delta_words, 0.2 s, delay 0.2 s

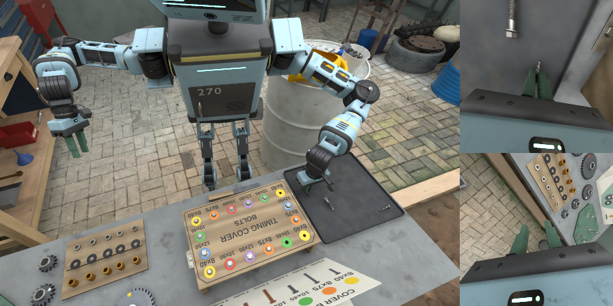R -514 571 494, 5 90 -42, -7 -42 -90, 33. L 297 821 483, 1 100 -2, -95 1 -31, 6. Base. Camera 838, -2 77 64, 100 2 0

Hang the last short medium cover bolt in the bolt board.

R right 0 L down 1 tipaway 0 open 12 B500500500
